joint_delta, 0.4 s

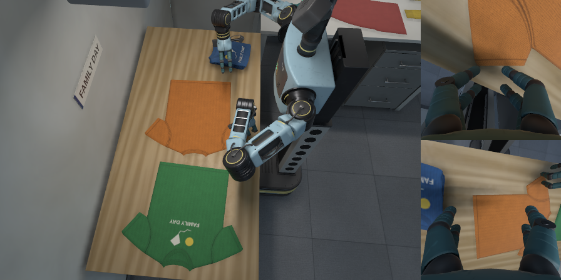R joints 46 61 -43 130 94 -100 -30, 335 -181 974, -17 24 -96, -2 97 25, 112, tips 19 -66 131, 19 66 131, -19 66 131, -19 -66 131. L joints 80 45 -114 140 -112 70 40, 219 99 835, -14 -9 -99, 53 -85 0, 35, tips 19 26 131, 19 -25 131, -19 -25 131, -19 25 131. Torso joints 699. Base. Camera 353 767 2039, 3 -44 -90, -100 -6 0

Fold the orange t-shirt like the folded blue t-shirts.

R698473253502484518583500i500500500r500500500 L499500499499499499500501i500500500m500500500r500500500 B500500500
